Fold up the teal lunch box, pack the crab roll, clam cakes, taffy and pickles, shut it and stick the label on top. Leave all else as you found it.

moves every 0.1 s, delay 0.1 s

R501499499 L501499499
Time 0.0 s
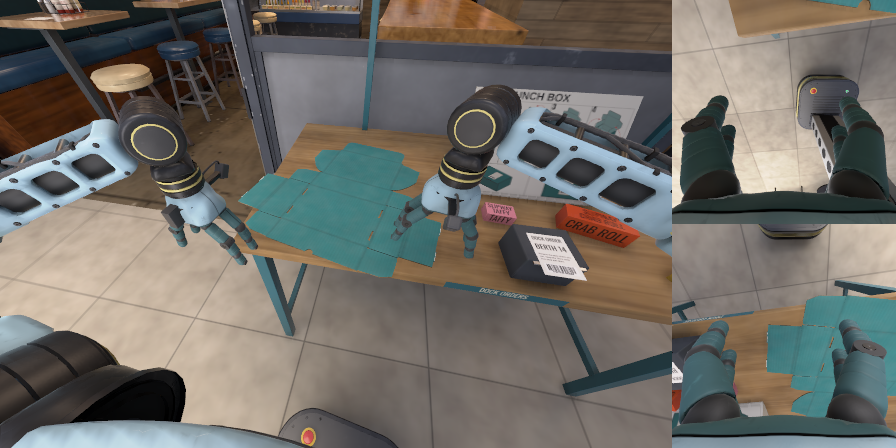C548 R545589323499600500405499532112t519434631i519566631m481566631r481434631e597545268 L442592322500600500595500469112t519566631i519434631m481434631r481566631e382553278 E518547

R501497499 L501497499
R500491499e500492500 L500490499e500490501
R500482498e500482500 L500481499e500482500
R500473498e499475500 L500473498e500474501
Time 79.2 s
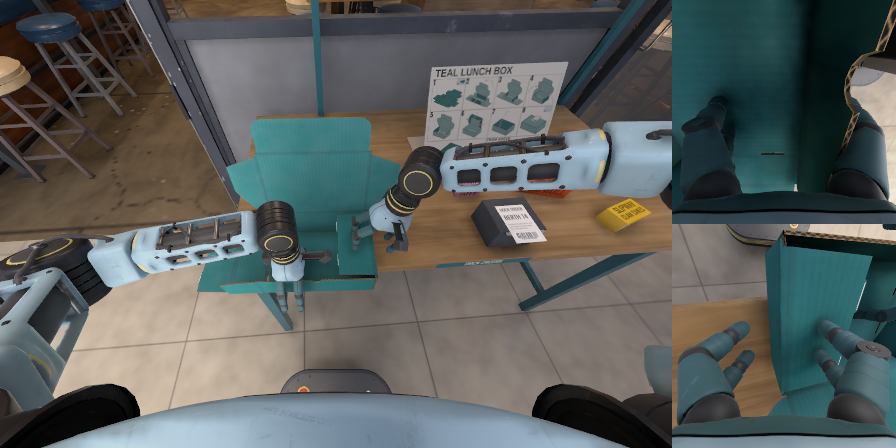C555 R520623324473596499404473496068t519457629i519542630m481543630r481457629e595538290 L474640306500600500502500400112t519566631i519434631m481434631r481567631e402582283 E500554

hold
Ri500501500 Lr500499501
hold
Lt500499501i500502501
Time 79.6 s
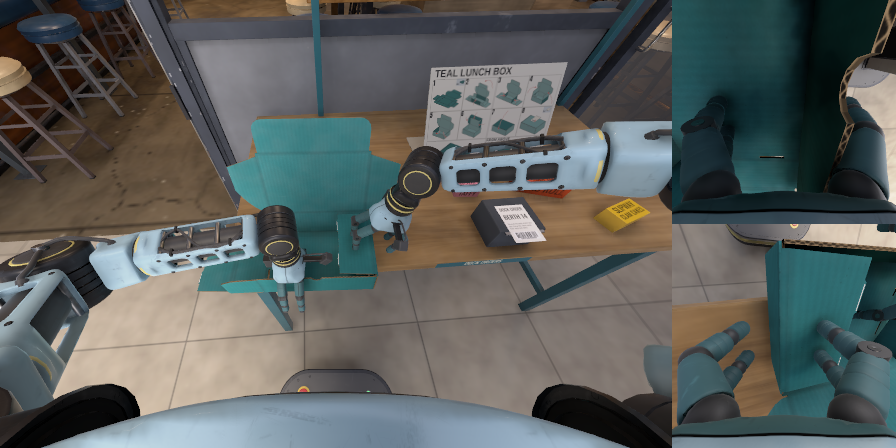C555 R520623324473596499404473496068t519457629i519542629m481543629r481457629e595538291 L474641307500600502502502400112t519566631i519433631m481433631r481566631e402582283 E500554

Lm500501501
R498503498t500505491i500496491m500495491r500505491 Lm500502501
R495505494500501498500
R492508492500501497500t500505491i500495491m500495491r500505491
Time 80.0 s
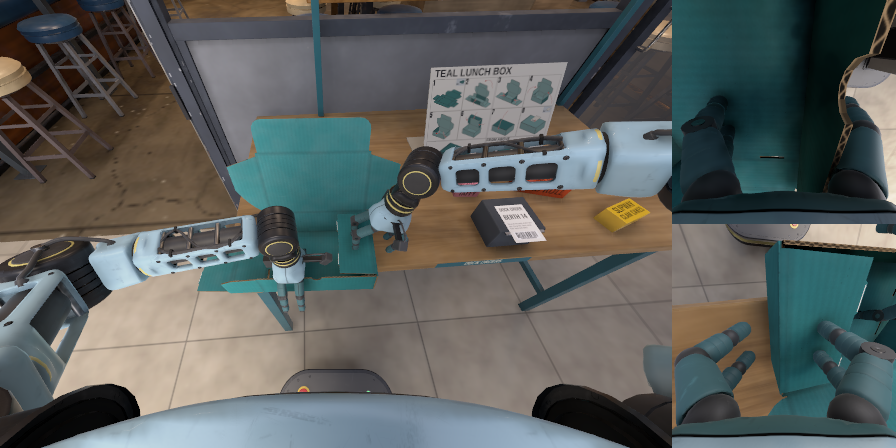C555 R520624324473596499404473496065t519461625i519541626m481541625r481460626e595538291 L474641307500600503502503400112t519566632i519433631m481433631r481566632e401582283 E500554

R490511494501501495500t500506493i500493493m500494493r500505493 L499505500r500500499
R490514497501501493500t500507494i500492494m500493494r500506494 Lt500500499
R491517499500500491500t500507494i500492494m500492494r500507494 Li500502501
R493520499500500490500t500505496i500494495m500494495r500506495 Lt500501499
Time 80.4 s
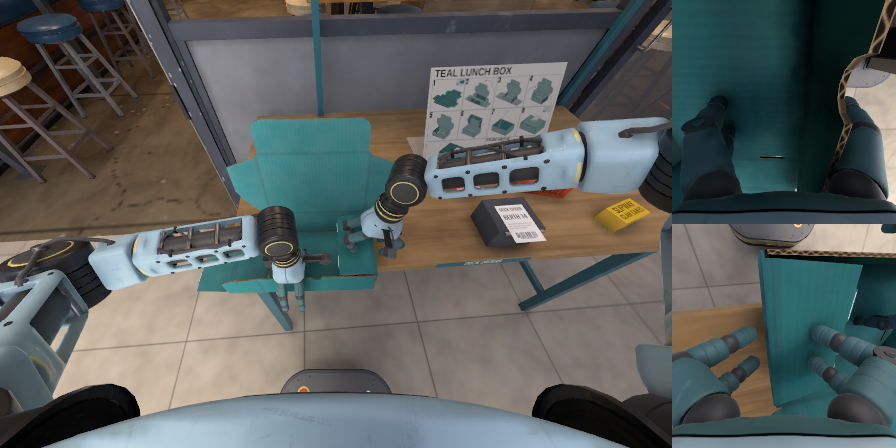C555 R517627322479598500402479498048t519469615i519533616m481533616r481466617e591538294 L474641307500600503502503400112t519565631i519434631m481434631r481565631e401582283 E500554

R496521499500500489500t500504496i500496496m500495496r500505495e471501513 Lm500502501
R498520500501500490500t500503497i500499499m500499499r500504496
R500518500501500493500t500501500i500499500m500499500r500501500
R501515500500500496500t500503500i500495499m500494499r500505500 Lr500501500
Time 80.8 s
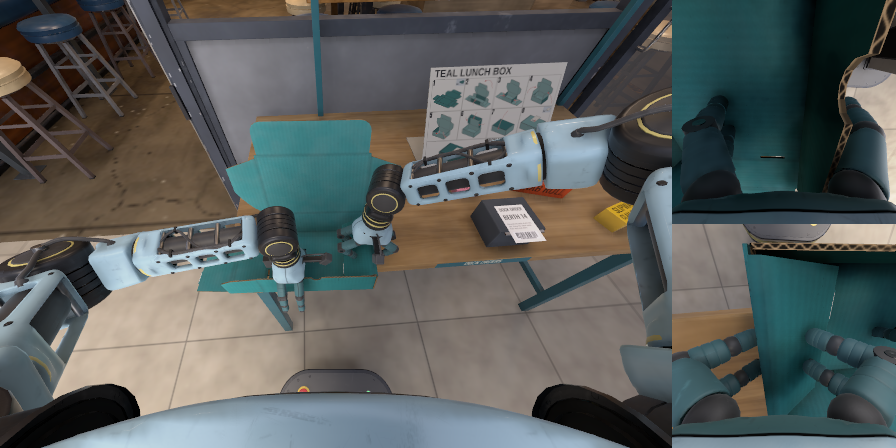C555 R516633322490600500401490498037t519473611i519527611m481528612r481473612e582539298 L474641307500600503502503400112t519566631i519434631m481434631r481566631e401582283 E500554

R501512500i500494499m500493498r500505500
R502508500t500505498i500493497m500493497r500507497
R501506500r500507497
R501504500t500504498i500496498m500496498r500507497 Li500503500
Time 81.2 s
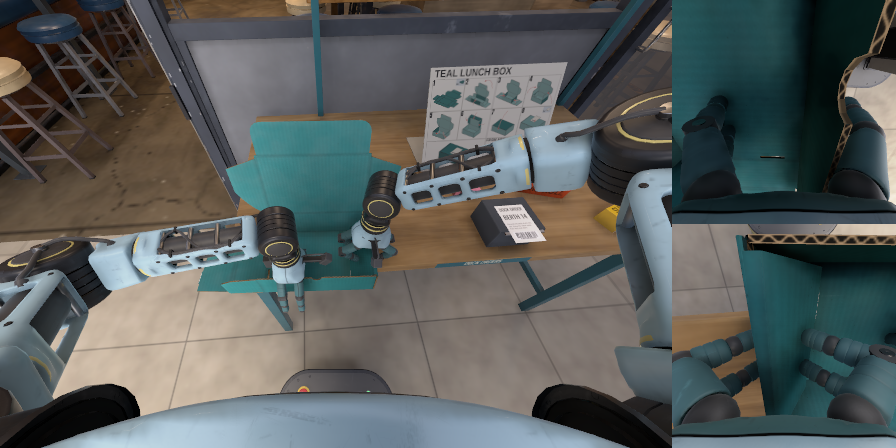C555 R517637322493600499400493498031t519475611i519522610m481523610r481475611e580540299 L474641307500600503502503400112t519566631i519434631m481434631r481567631e401582283 E500554

R501503500500500502500t500504498i500496498m500496498
R501502500500500506500i500496498m500496498r500506498e515511496
R502501500500499509500i500495498m500495498r500506498 Lt500500501r500499501
R502501500500499511500t500503499i500495498m500495498r500506498 Li500502502
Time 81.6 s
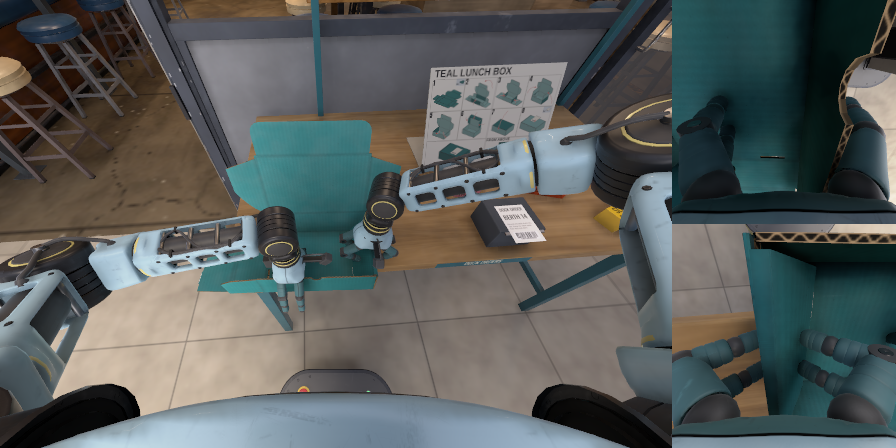C555 R517637322489599500401489498027t519478609i519521609m481521609r481478610e582541299 L474642307500600503502503400112t519566631i519434630m481434631r481567631e401582282 E500554

R503501500500500511500t500508496i500490494m500490494r500510494
R503501500499500512500t500508496i500489494m500490494r500510494 Lm500503501
R503501500499500512500t500508497i500490494m500491494r500510495
R502500500499500512500t500507497i500491496m500492496r500509496 Li500503501
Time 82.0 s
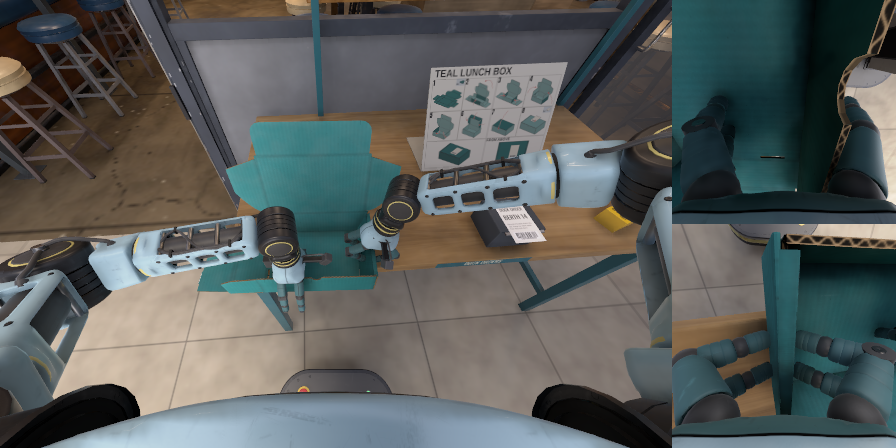C555 R518637322476597499403476497015t519483607i519514606m481514606r481483607e589545295 L474642307500600503502503400112t519566632i519434631m481434631r481566631e401582282 E500554

R500499500500500512500t500507497i500492496r500509496
R500499500500500511500i500491495m500492496 Lt500500499
R500499500500500509500i500490494m500491495r500508496
R500499500500500506500t500506497i500489492m500491493r500509496
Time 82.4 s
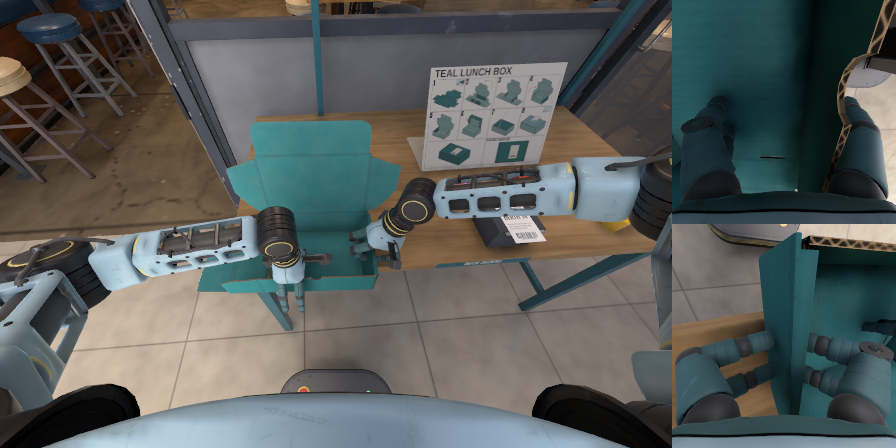C555 R518637322463593499407463498012t519485606i519514608m481514607r481485606e596548292 L474642307500600503502503400112t519566631i519434631m481434631r481566632e401582282 E500554

Rm500490492 Lr500499499
Rt500507496i500488490r500510495
R499500500500500501500m500489491 Lr500500499
hold
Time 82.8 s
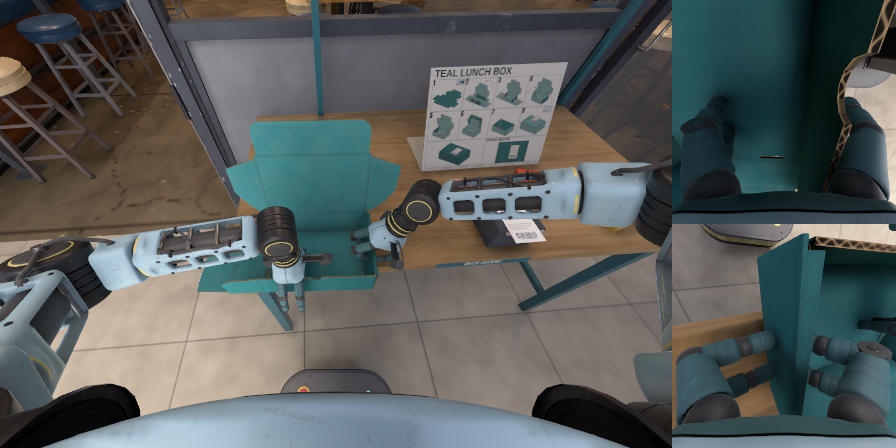C555 R518637322460592499408460498011t519486606i519513607m481513607r481486607e598550290 L474642307500600503502503400112t519566631i519434631m481434631r481565631e401582282 E500554

Rt500507495i500488489r500511494 Lm500502502
Rt500508495i500488489m500489491 Lr500501500
hold
Ri500489490m500490491r500511493 Lm500503501
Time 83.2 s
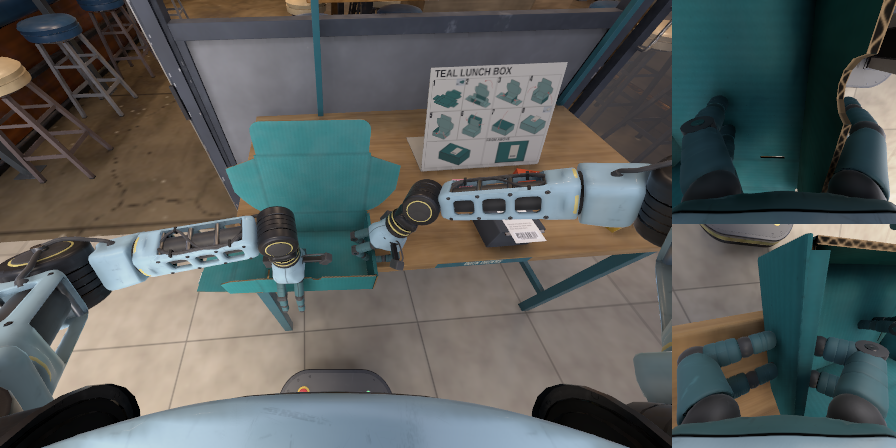C555 R518637322460592499408460498007t519487606i519510606m481510606r481487606e598550290 L474641307500600503503503400112t519566631i519434631m481433632r481566631e401582282 E500554

R499500499500500499500t500510494i500486489m500488490r500514492
R499503499500500492500t500509495i500488491m500489492r500512494 Lr500500501
R500507499500500483500t500507497i500491494m500493495r500508497
R500510499501500476500t500505498i500494495m500495497r500505499
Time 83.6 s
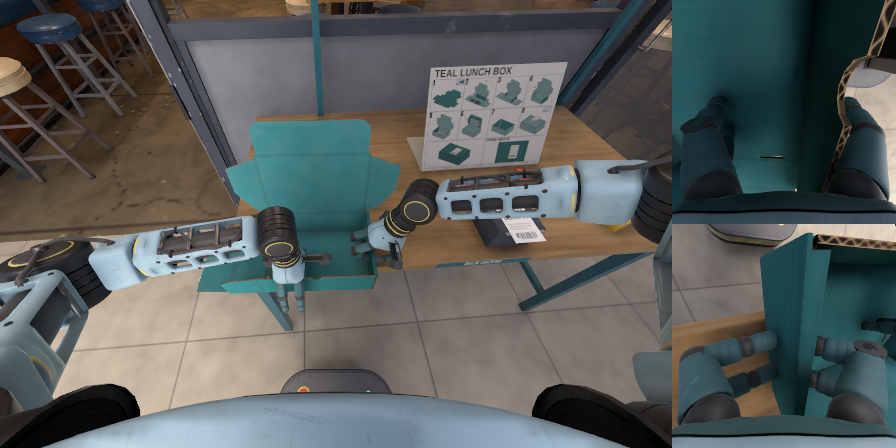C555 R518638322465594499406465498006t519488606i519510606m481510606r481488606e597549291 L474642307500600503503503400112t519566631i519434631m481434631r481567631e401582282 E500554

R501513500501500474500t500503499i500495497m500497498r500503500 Li500503502
R501516500501500477500t500502500i500497499m500498500r500502501
R501519500501500481500i500498501m500499500r500503499 Li500504502m500504501r500499500
R500519500t500501501i500499501r500502499
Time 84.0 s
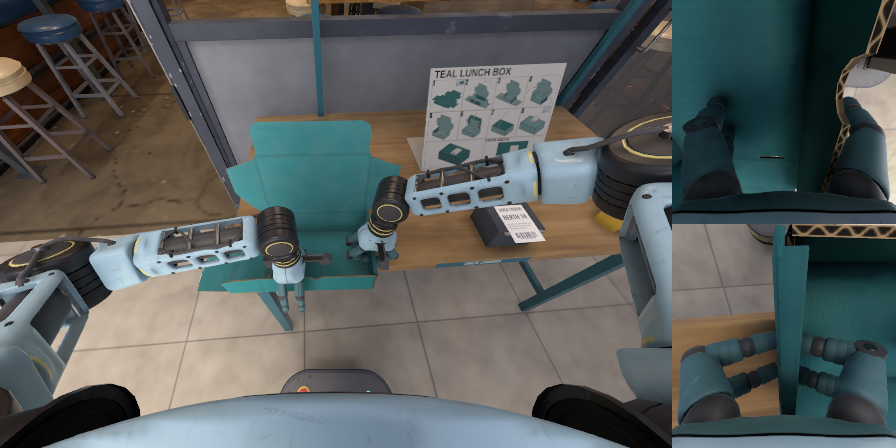C555 R520641322492600500400492498005t519488606i519509605m481509605r481488607e585545298 L474642307500600503502503400112t519566631i519433631m481433631r481567631e402582283 E500554

R499517500500500494500
R499514499m500500501
R499512499t500501500r500501500 Li500504501
R499512499e499513501
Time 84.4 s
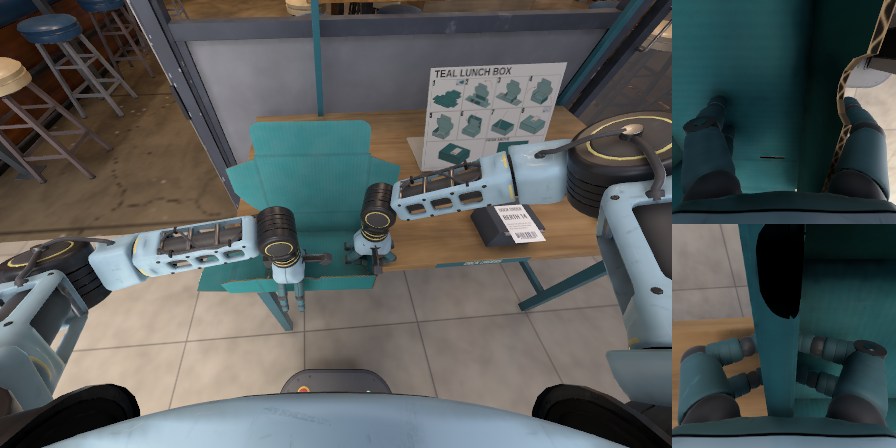C555 R520644322500600500400500498006t519488607i519510606m481510606r481488606e579547300 L474642307500600503503503400112t519566631i519433631m481434631r481566631e401582283 E500554

R499513499i500500501e499515501 Lm500504502
Li500505502
Lm500505502r500501499
Li500506502
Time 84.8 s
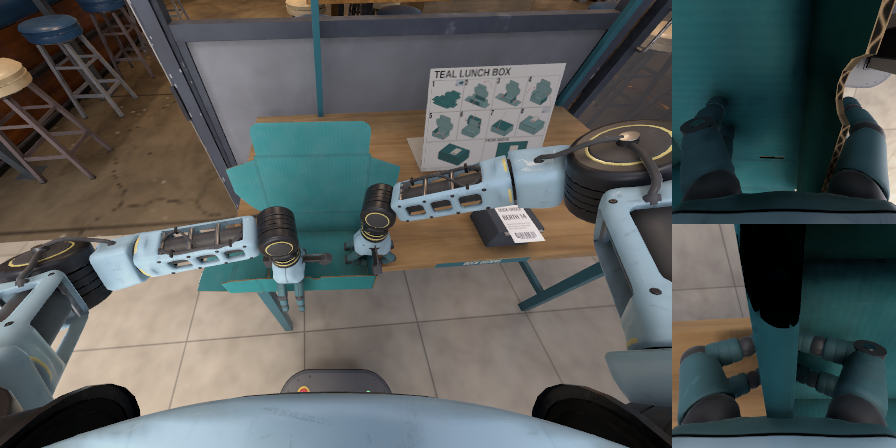C555 R520645323499600500400499498006t519488607i519510607m481510606r481487606e580549301 L474642307500600503503503400112t519566631i519433631m481433631r481566631e401582283 E500554

hold
Rt500501500 Lm500506502
hold
hold
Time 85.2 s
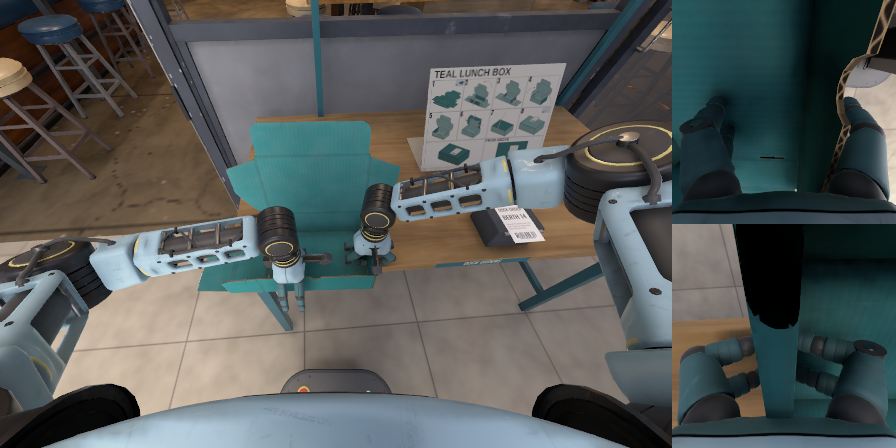C555 R520645323499600500400499498006t519487607i519510607m481510606r481487606e580549300 L474642308500600503503503400112t519566631i519433631m481433631r481566631e401582283 E500554

hold
R499511500t500505498i500494496m500495497r500507497 L499495499t500487501i500515501m500514501r500499501
R499509500t500510493i500487489m500488490r500514490 L498485498i500514501
Rt500513490i500484484m500484485r500518485 L496477498t500488499
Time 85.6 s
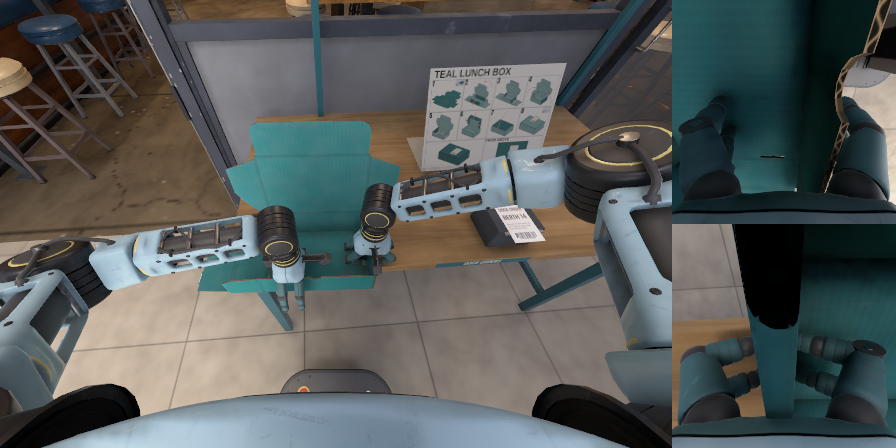C555 R520645323499600500400499498005t519488607i519509606m481509606r481488606e580549300 L474641307500600502502502400104t519559632i519439631m481439631r481566631e401582283 E500554

R499509499t500512490 L493472498t500490499i500510499m500510499
Ri500485485 L490472498t500489497i500510499m500510499
Rm500486486 L489472498t500487489i500510495m500510495
L488473497t500483484i500512488m500512488
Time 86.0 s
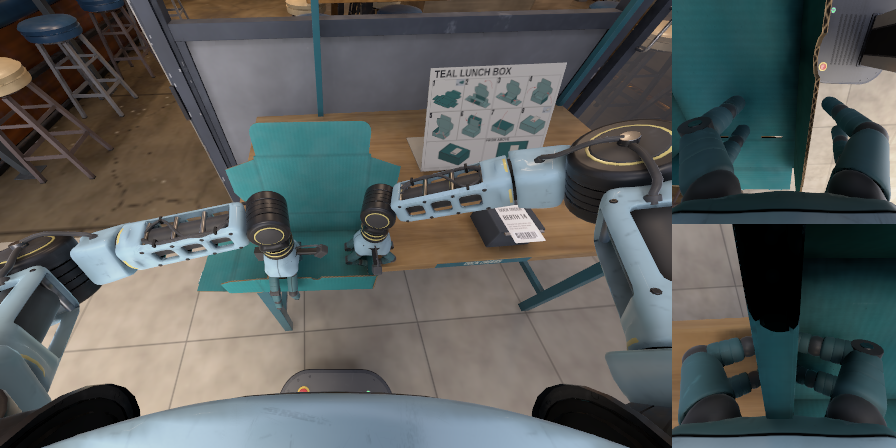C555 R520645322500600500400500497003t519489606i519508606m481508605r481489606e580549300 L472632306500600501502500400075t519545630i519453631m481453631r481566631e399579283 E500554

L487474497t500485484i500517482m500517482
L484476497t500489489i500514485m500514485
L481479497t500492493i500511488m500511488
L477484496500504500500t500498498i500508493m500508493
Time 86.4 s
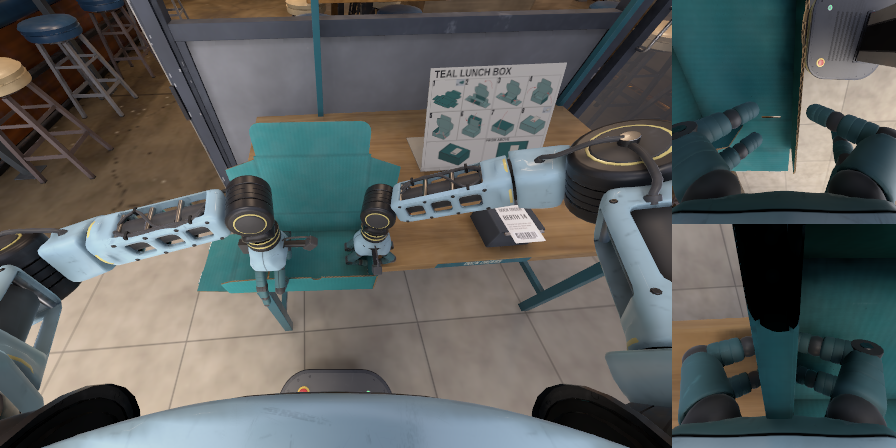C555 R520645322500600500400500498003t519489606i519508606m481508605r481489606e580549300 L467623305500600500502500400040t519527612i519471615m481470615r481566631e395575281 E500554

L474490495500507500500t500498498i500502497m500502497
L472497495499509500500t500499499i500502498m500502498
L471502495499509501500t500498498i500504498m500504498r500490503
L472506494499509501500t500490494i500515491m500516491r500465504
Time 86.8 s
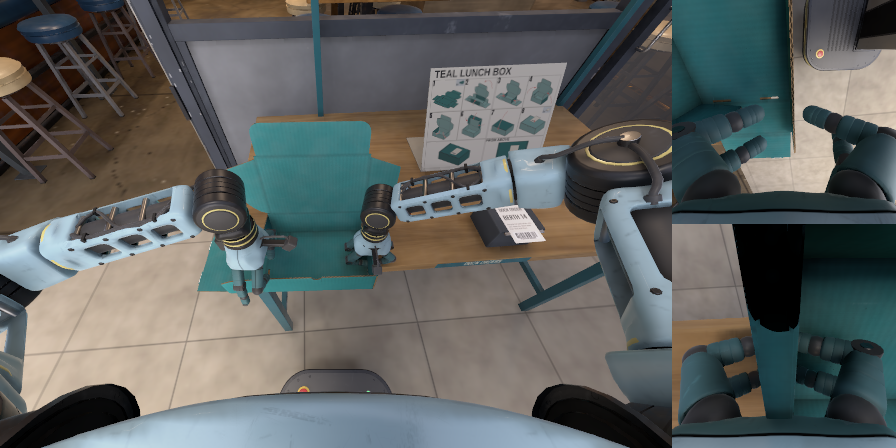C555 R520645322500600500400500498003t519489606i519508606m481508605r481489606e580549300 L458620303501600500494500400032t519524609i519475610m481475610r481565632e388571276 E500554

L473508493500509500500t500499500i500501500m500501500r500491499
L476512491r500497496
L481514489t500504502r500503496
L488511491r500495497
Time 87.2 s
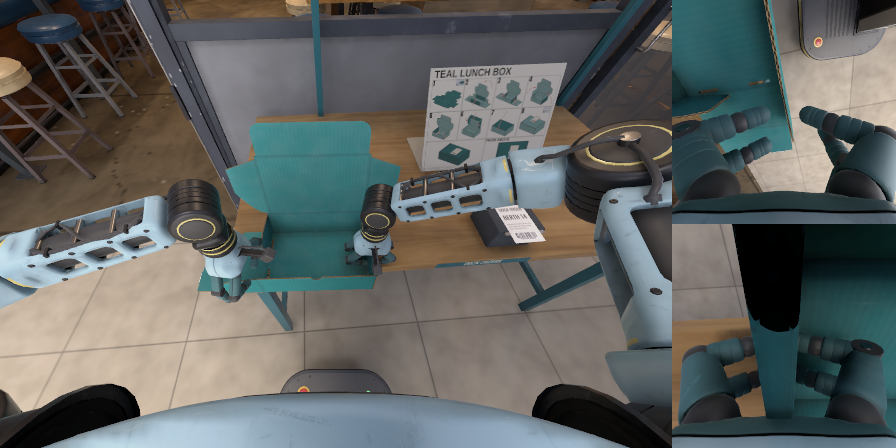C555 R520645322500600500400500498003t519489606i519508606m481508605r481489606e580549300 L450623301501600500485500401026t519522608i519479608m481479608r481550632e382568267 E500554

L494506495r500490492
Lr500488487
Lr500484483
Lr500486486
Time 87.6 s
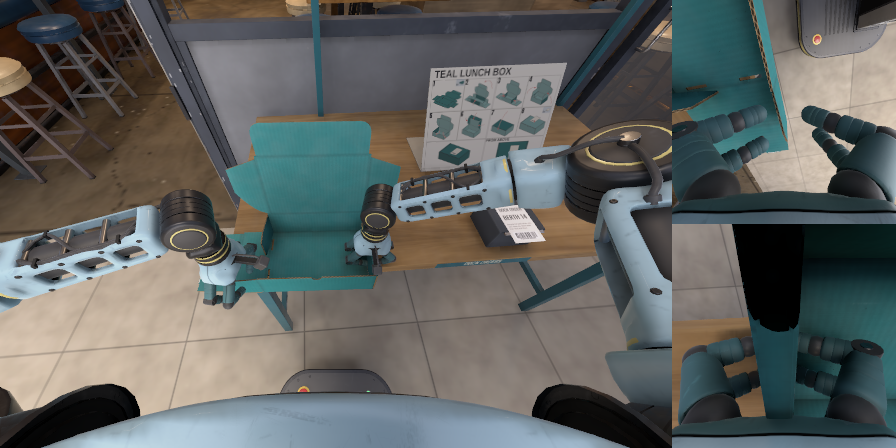C555 R520645322500600500400500498003t519489606i519508606m481508605r481489606e580549300 L447625299501600500485500401029t519523609i519477609m481477609r481539623e380567264 E500554

Lr500489489
Lt500499500i500502499m500502499r500495497
Lt500493496i500511493m500512493r500490498
L499501500t500501500i500499500m500499500r500497498
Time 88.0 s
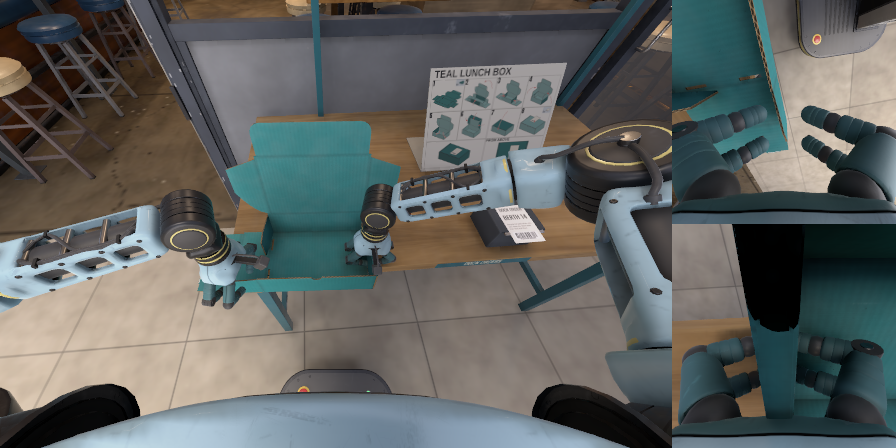C555 R520645322500600500400500498003t519489606i519508606m481508605r481489606e580549300 L447625299500600500485500401028t519522609i519478609m481478609r481526612e380567264 E500554

Li500497501m500497501
Lt500504502r500501498
hold
hold
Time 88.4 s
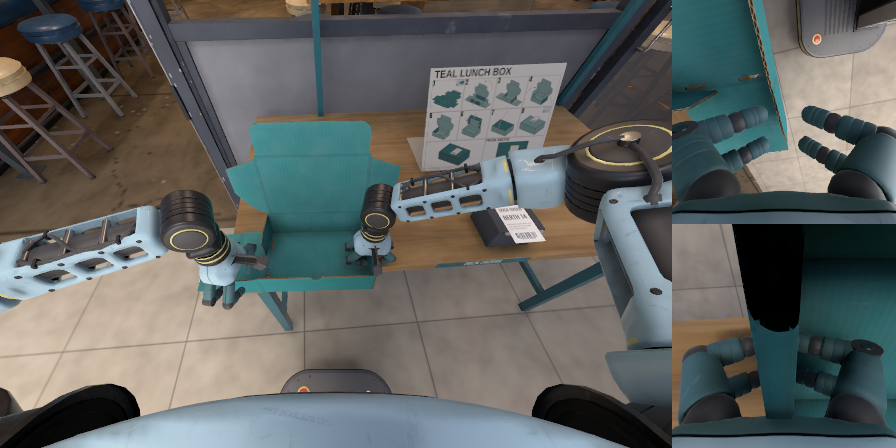C555 R520645322500600500400500498003t519489606i519508606m481508605r481489606e580549300 L447625299500600500485500401030t519523609i519477609m481477609r481523609e379567263 E500554

R499506499
R499503499
R499502500500499500500 L501500498500499500500
R500502500500497500500 L502500495500498500500
R500502500500496499500 L504500491500497500500
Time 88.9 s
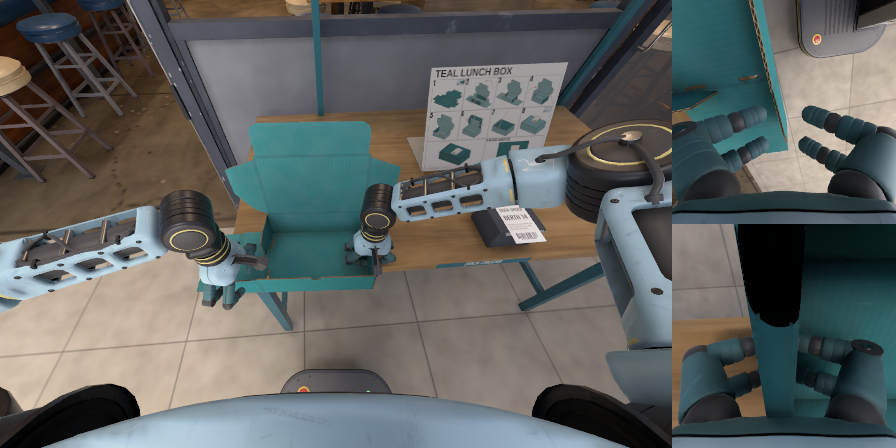C555 R520645322500600500400500497003t519489606i519508606m481508606r481489606e580549299 L447625298500600500486500401030t519523609i519477609m481477609r481523609e380567263 E500554

R501502500500496499500 L505500490500496500500
R501502501500496500500 L505500490500496500500
R501503501500496500500 L504500492500496500500
R501506500 L503500494
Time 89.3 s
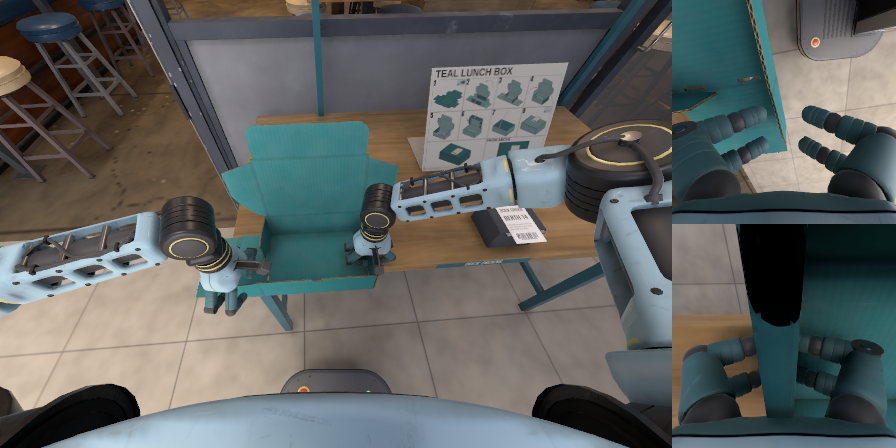C555 R520645322500600500400500493003t519489606i519508606m481508606r481489606e580549299 L449625295500600500490500400030t519523609i519477609m481477609r481523609e380568262 E500554

R501509500
hold
hold
R502509499
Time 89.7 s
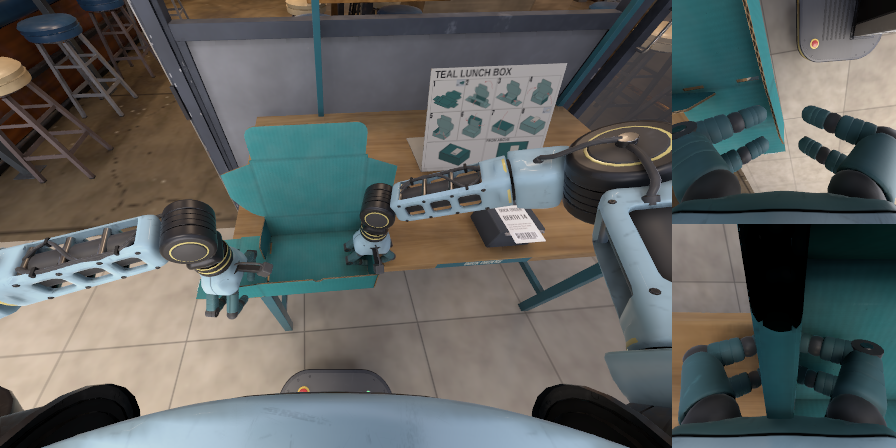C555 R520645323500600500400500491003t519489606i519508606m481508606r481489606e580549300 L449625295500600500492500400030t519523609i519477609m481477609r481523609e380568263 E500554

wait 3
L501499500
L501501500
L499513503
L498527505500501501500
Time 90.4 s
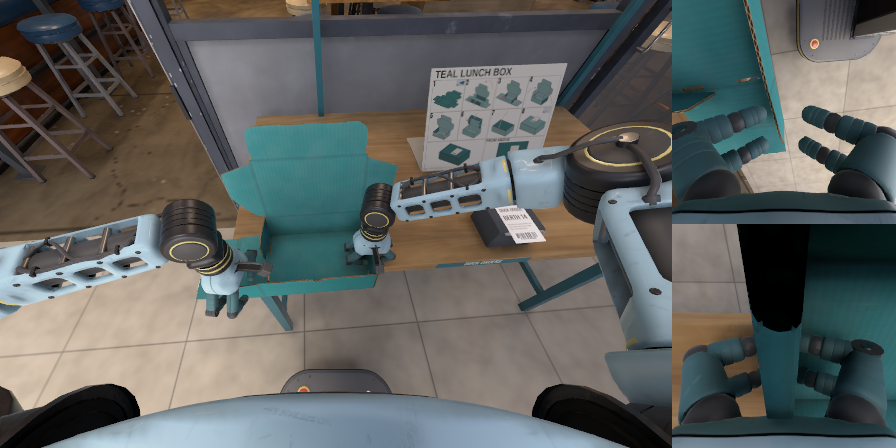C555 R520645323500600500400500491003t519489606i519508606m481508606r481489606e580549300 L449625295501600500492500400030t519523609i519477609m481477609r481523609e380568263 E500554

L497535509
L498536512500503500500
L499526516500514500500
L500514519500526500500
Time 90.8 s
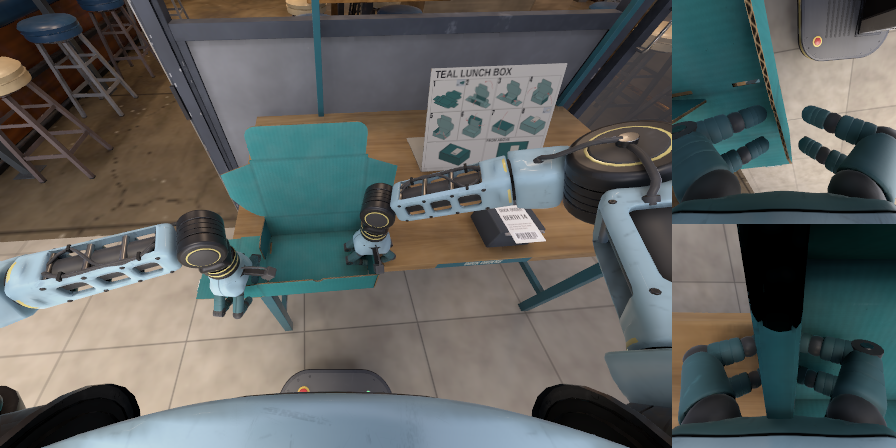C555 R520645323500600500400500491003t519489606i519508606m481508606r481489606e580549300 L448635297500600500490500400030t519523609i519477609m481477609r481523609e381571263 E500554

L503505520501535500500
L506502519501538500500
L509502517501539500500e508500515
L511502515500540500500
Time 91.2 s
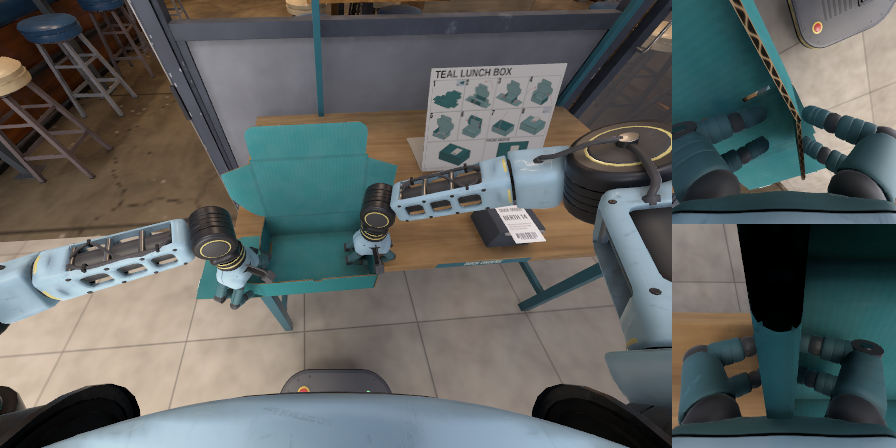C555 R520645323500600500400500491003t519489606i519508606m481508606r481489606e580549300 L449639304500600500457500410030t519523609i519477609m481477609r481523609e384573267 E500554

L513502513500540500500
L515503511500540500500
L516503509500539500500
L518503507500538500500
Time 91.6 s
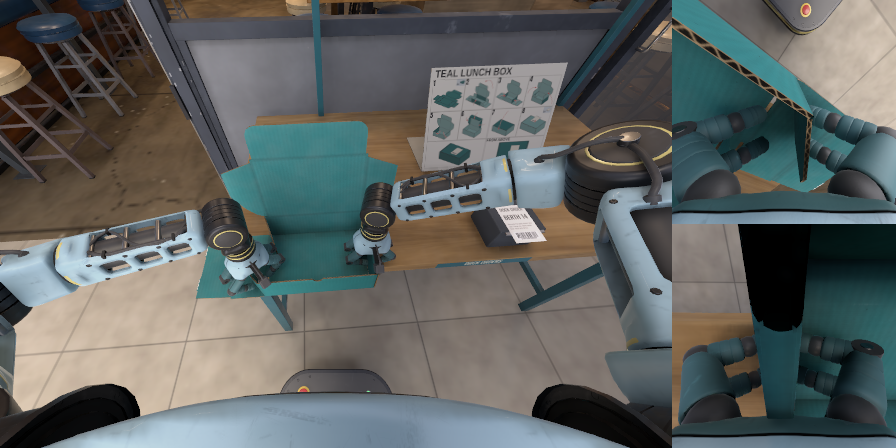C555 R520645323500600500400500491003t519489606i519508606m481508606r481489606e580549300 L453640308500600500420500440030t519523609i519477609m481477609r481524609e387574272 E500554

L518503506499530500500r500499499
L517503506498521499500
L517503507496512499500
L519503507495508499500
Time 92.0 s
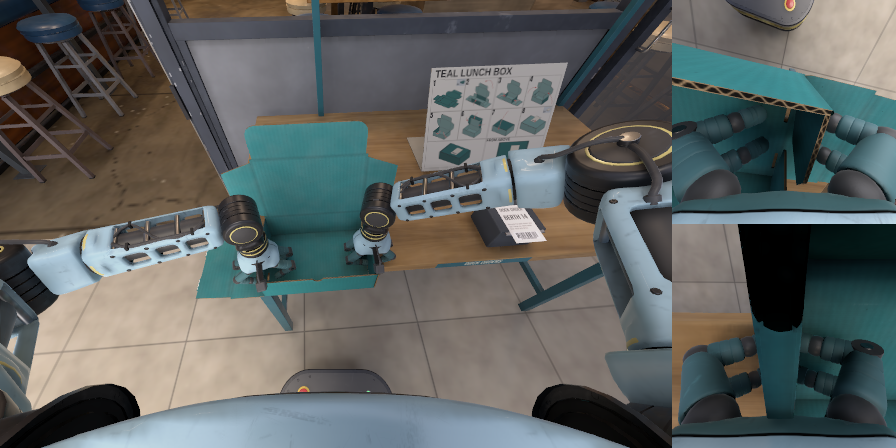C555 R520645323500600500400500491003t519489606i519508606m481508606r481489606e580549300 L458641311500600499404500473031t519524609i519477609m481477609r481523609e391575277 E500554

L521503505495505500500
L523502503495503500500
L525502499496501500500t500498499
L527502496496501499500
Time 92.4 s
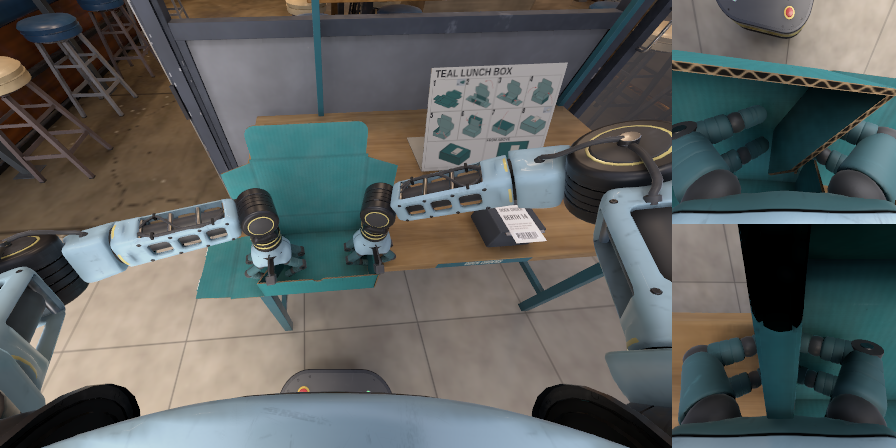C555 R520645323500600500400500491003t519489606i519508606m481508606r481489606e580549300 L465642312500600493402499481031t519524609i519477609m481477609r481523608e398577282 E500554

L528502490496500499500
L527502487496500499500e518505510
L519501489497500500500r500500501
L510501494
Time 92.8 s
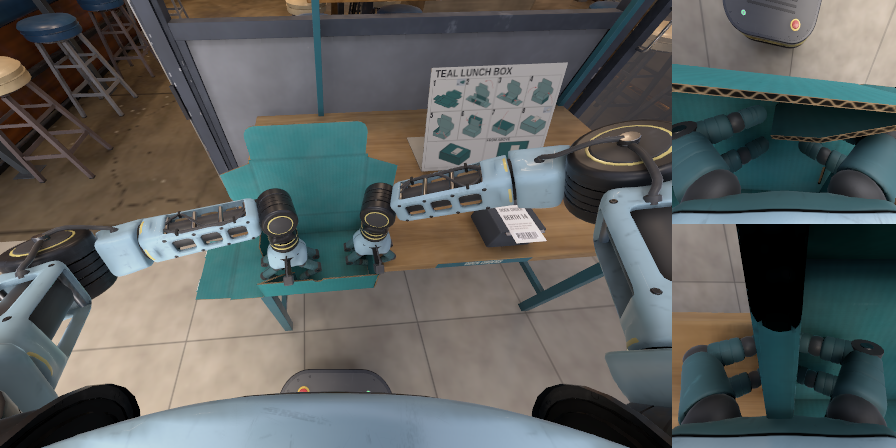C555 R520645323500600500400500491003t519489606i519508606m481508606r481489606e580549300 L474642310501599488402499482029t519523609i519477609m481477609r481523608e404580286 E500554

hold
hold
L501500500
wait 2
Lt500500501
L502500500t500501501
hold
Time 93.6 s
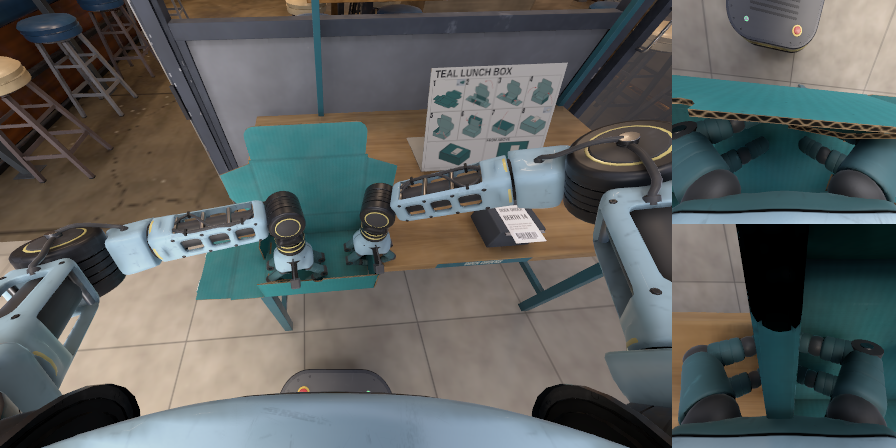C555 R520645323500600500400500491003t519489606i519508606m481508606r481489606e580549300 L476643308501599486402499482029t519522609i519477609m481477609r481523609e406580287 E500554

hold
hold
L488499507502500500500t500504502i500496502m500496502r500504502
L475497513504500500500t501518513i500483515m500483515r500517514
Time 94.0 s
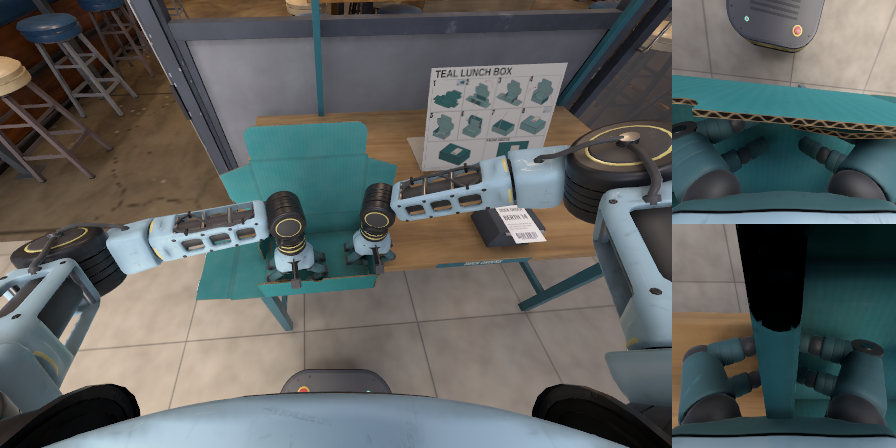C555 R520645323500600500400500491003t519489606i519508606m481508606r481489606e580549300 L477643308501599486402499482030t519523609i519477609m481477609r481523609e406580287 E500554

L466491513506499500500t501533522i500475522m500475522r500525521
L464484507506498501500t502529519i500479518m500479518
L469471501506497501500t500513508i500485509m500485509r500515509
L474460497506496501500t499501501i500491503m500491503r500509503
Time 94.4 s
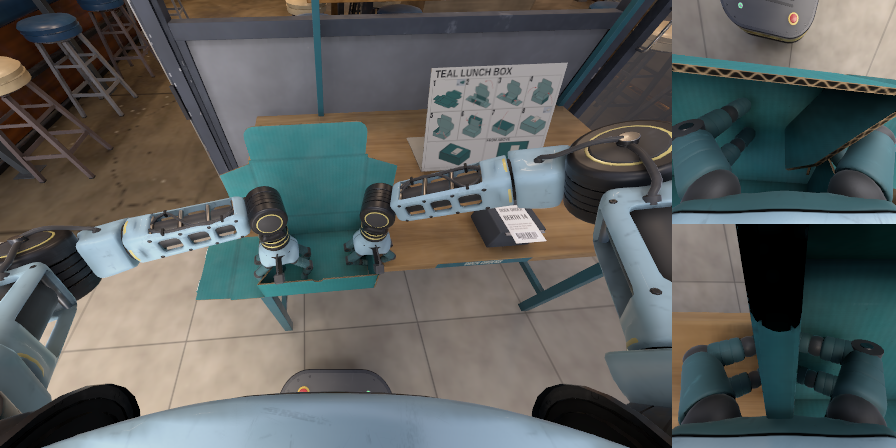C555 R520645323500600500400500491003t519489606i519508606m481508606r481489606e580549300 L467640312501600492402500481081t520553631i519456628m481456628r481544628e398577283 E500554

L481453496504496501500t499497499
L482453495503497500500
L468468491503497493500
L448486487505497484500
